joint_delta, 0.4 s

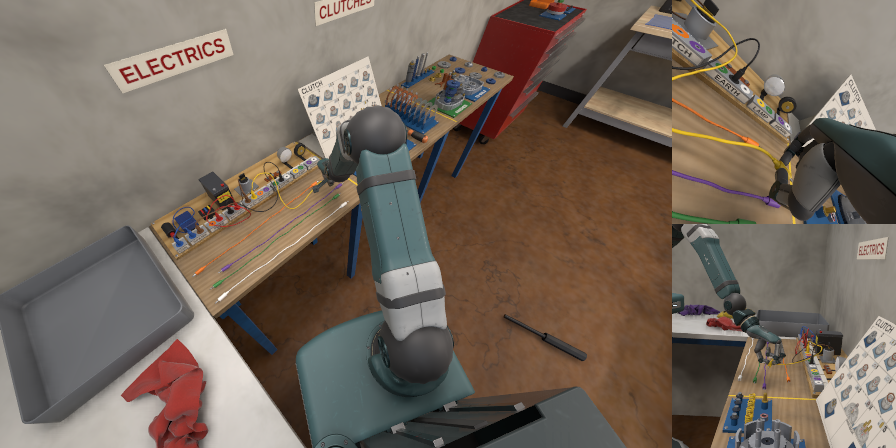R joints 4 49 97 -14 -13, 718 -39 910, 19 -15 -97, 98 12 18, 1, tips 17 35 106, 19 56 110, 7 45 63. Torso joints 686. Base. Camera 10 151 1629, 56 -18 -81, -30 -95 0

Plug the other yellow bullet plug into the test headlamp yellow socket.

R504449567386839499t504521487i504479484m500500500 B500500500
